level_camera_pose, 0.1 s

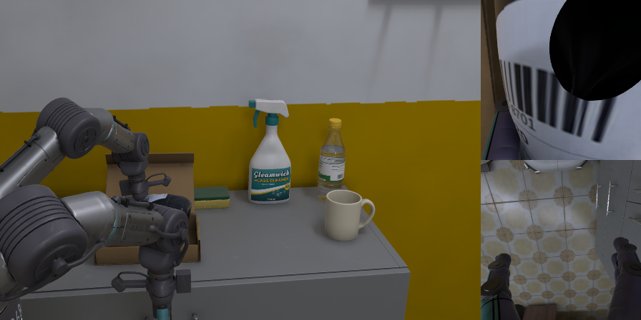R -103 575 776, 0 100 0, -16 0 99, 83, tips 0 -50 96, 8 49 97, -8 49 97. L -193 622 1227, 14 99 2, 9 0 -100, 26, tips 0 20 96, 8 -16 99, -8 -19 98. Camera 685, 1 36 93, 100 -2 0
R474644444500600500484500599083t500500500i500500500m500500500 L452656557514599502509500400026t500500500i500500500m500500500

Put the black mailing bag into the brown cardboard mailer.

L452661557512599501509500400011t500493499i500511497m500506499
